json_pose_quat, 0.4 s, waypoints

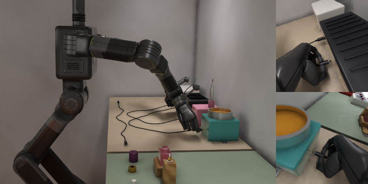R 557 -234 25, 39 4 -92, 7 -100 -1, 2, tips 19 34 106, 18 57 108, 6 45 63, -10 43 57, -22 42 52. L 539 187 25, 39 5 -92, 12 -99 0, 2, tips 17 -34 107, 19 -57 108, 7 -45 63, -10 -43 57, -22 -42 52. Base. Camera 248 -1657 484, 3 98 -19, 100 -3 1
{"right": {"position": [0.557, -0.234, 0.025], "rotation": [0.012, -0.979, -0.034, -0.201], "gripper": 0.002, "thumb": [0.019, 0.034, 0.106], "index": [0.018, 0.057, 0.108], "middle": [0.006, 0.045, 0.063], "ring": [-0.010, 0.043, 0.057], "little": [-0.022, 0.042, 0.052]}, "left": {"position": [0.539, 0.187, 0.025], "rotation": [0.013, -0.978, -0.058, -0.201], "gripper": 0.002, "thumb": [0.017, -0.034, 0.107], "index": [0.019, -0.057, 0.108], "middle": [0.007, -0.045, 0.063], "ring": [-0.010, -0.043, 0.057], "little": [-0.022, -0.042, 0.052]}, "base": [0.000, 0.000, 0.000]}

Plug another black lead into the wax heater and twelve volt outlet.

{"right": {"position": [0.566, -0.233, 0.025], "rotation": [0.012, -0.979, -0.034, -0.202], "gripper": 0.000, "thumb": [0.019, 0.037, 0.105], "index": [0.019, 0.054, 0.106]}, "left": {"position": [0.548, 0.188, 0.026], "rotation": [0.012, -0.978, -0.057, -0.202], "gripper": 0.000, "thumb": [0.018, -0.037, 0.105], "index": [0.019, -0.054, 0.106], "middle": [0.007, -0.045, 0.064]}}
